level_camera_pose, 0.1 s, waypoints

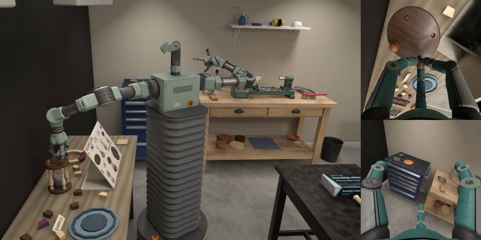R 203 427 2425, -38 18 91, 90 29 32, 142, tips 0 -82 147, 71 41 147, -71 41 147. L -624 792 1405, 0 100 1, 40 -1 91, 13, tips 0 14 146, 12 -8 145, -13 -8 145. Base. Camera 1014, 1 37 93, 100 -4 0
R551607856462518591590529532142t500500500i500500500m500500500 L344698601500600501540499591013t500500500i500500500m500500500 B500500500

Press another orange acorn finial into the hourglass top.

R551607857 L344700599500600500541500591000t500485492i481511487m520511487
